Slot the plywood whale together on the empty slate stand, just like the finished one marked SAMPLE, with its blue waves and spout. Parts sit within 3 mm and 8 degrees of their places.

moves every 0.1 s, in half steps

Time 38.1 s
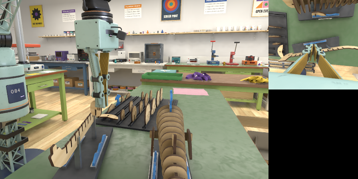C512 R472538391500600502469502405004e393396459

R470488370496456500500
R472490370496464500500
R472492376496474498500
R476496392496484498500
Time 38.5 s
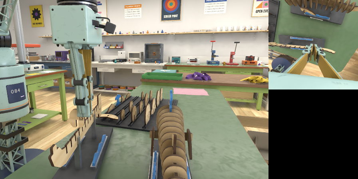C512 R467536368500600502491502400004e389408444

R480500410496490498500
R488508434
R494514458
R498516480
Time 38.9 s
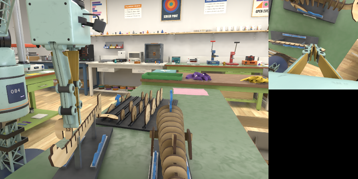C512 R463537352500600501496501400004e387419435

R500518494
hold
hold
hold
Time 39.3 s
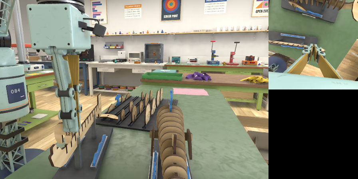C512 R463539352500600500496500400004e387419435

R500502500
hold
hold
hold
R500502500
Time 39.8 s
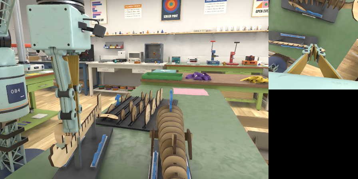C512 R463539352500600500496500400004e387419435

hold
hold
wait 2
R502502500
R502504500
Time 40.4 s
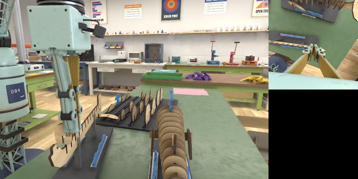C512 R463539352500600500496500400004e387419435

R500508500
R500510500
R500512500
R500512500
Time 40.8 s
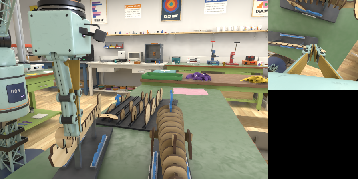C512 R464542352500600500496500400004e388421435

R500510500
R500510500
R500512500
R500512500
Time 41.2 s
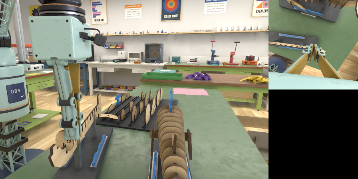C512 R464544352500600500496500400004e388422435

R500512500
R500512500
R500512500
R500512500
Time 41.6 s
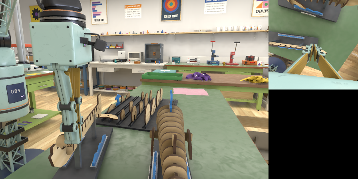C512 R464546352500600500496500400004e388423434

R500512500
R500512500
R500510500
R500510500
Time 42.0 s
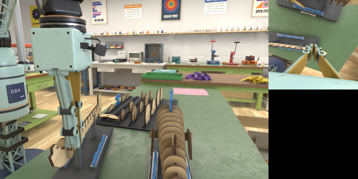C512 R464549352500600500496500400004e388424434

R500510500
R500512500
R500510500
R500510500
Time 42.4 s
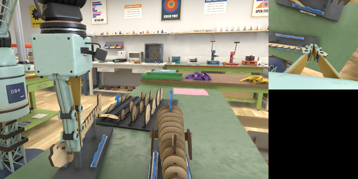C512 R464551352500600500496500400004e389425434

hold
hold
R500502500
hold
R500502500500500502510
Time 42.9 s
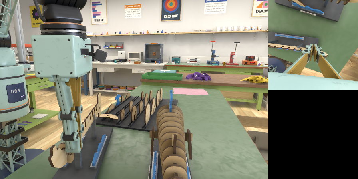C512 R464552352500600500496500400004e389426434

R500502500500500500507
R500502500500500500500
hold
R500498500
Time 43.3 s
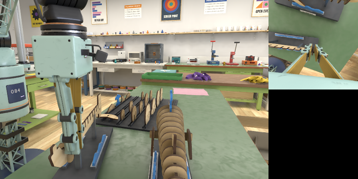C512 R464552352500600500496500400013e389426434

R500488500
R500474500
R500460504
R502450512
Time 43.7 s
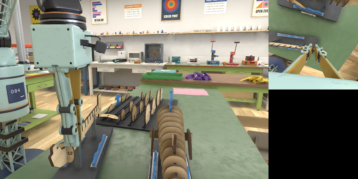C512 R463546353500600500496500400013e388423434

R508448542500504500500
R514456574500508500509
R520474606500524502500
R524498620500542502500
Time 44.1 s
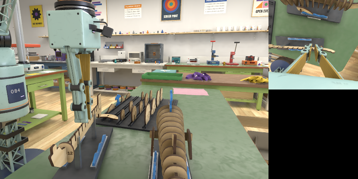C512 R467539369501600499483499401018e389408444

R522518624502556502500
R520520620502564502500
R520524614504568500500
R522526616504570500500
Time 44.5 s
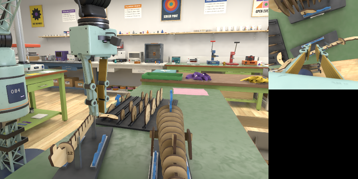C512 R471543392500600499445499416022e393397457

R520524614504570500500
R522524616504570502500
R520524616504570502500
R522524616502570500500
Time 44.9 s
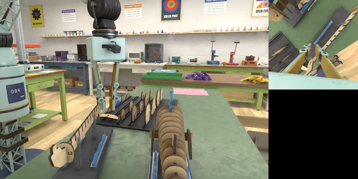C512 R475549419500600499408500461022e398391470

R520524616502570500500
R520526616502568500500
R520526616504566500500
R520524616504562500500
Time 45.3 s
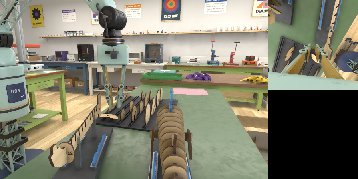C512 R480554444500600499400500510022e404388483

R520526608504548500500
R518528598502532500500
R512530576502518500500
R510528554
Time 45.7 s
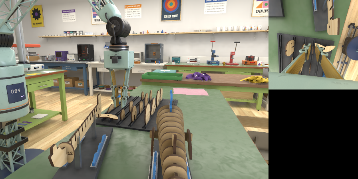C512 R483560463500600498405500531022e409388494

R506524528
R502520510
R500512500
hold
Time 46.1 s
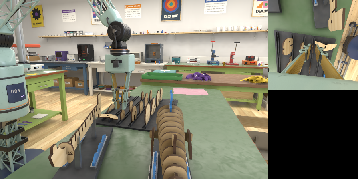C512 R484564465500600499405500531022e412391495

hold
hold
R500510500
R498518500
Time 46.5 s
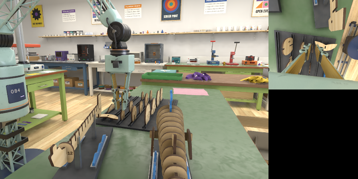C512 R484565465500600500405500531022e412391495

R498528498
R500530498
R500526498
R500518500502500500478
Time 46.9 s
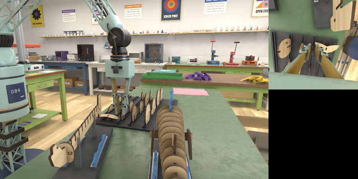C512 R483571465500600500405500531022e414395494

hold
hold
hold
hold
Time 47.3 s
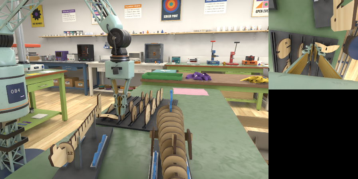C512 R484571465500600501405499531005e414396493

hold
R500498500
R500488500
R500472500
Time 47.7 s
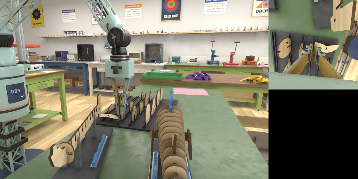C512 R484570465500600501405499531004e414395493

R500442500
R498422494
R492416460500494502500
R486430420500486502500
